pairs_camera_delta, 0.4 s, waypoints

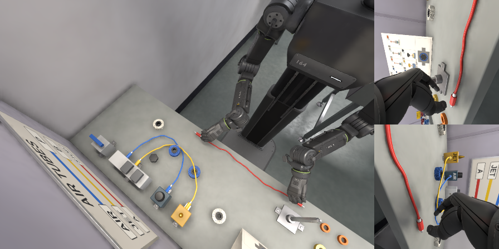R 84 51 872, -57 1 82, -53 76 -38, 13, tips 13 21 104, 13 58 105, 6 36 63, -9 34 55, -18 33 50. L 467 313 734, 50 75 43, 69 -65 32, 14, tips 13 -20 104, 13 -58 105, 5 -37 62, -8 -34 55, -18 -33 50. Base. Camera 851, -1 -46 -89

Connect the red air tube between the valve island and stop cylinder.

R: position x=-9 y=+11 z=+33 rotation rx=+0.0 ry=+0.7 rz=-0.3 grip=-11 thumb thumb_x=+1 thumb_y=+6 thumb_z=-1 index index_x=+1 index_y=-7 index_z=-1 middle middle_x=-1 middle_y=+0 middle_z=+0 ring ring_x=+0 ring_y=+0 ring_z=-1 little little_x=+0 little_y=+1 little_z=+0 | L: position x=+5 y=+18 z=+29 grip=-8 thumb thumb_x=+0 thumb_y=-5 thumb_z=-1 index index_x=+0 index_y=+5 index_z=-1 middle middle_x=+0 middle_y=+0 middle_z=+0 ring ring_x=+0 ring_y=+0 ring_z=+0 little little_x=+1 little_y=+0 little_z=+0 | base forward=+0 left=+0 turn_left=+0.0
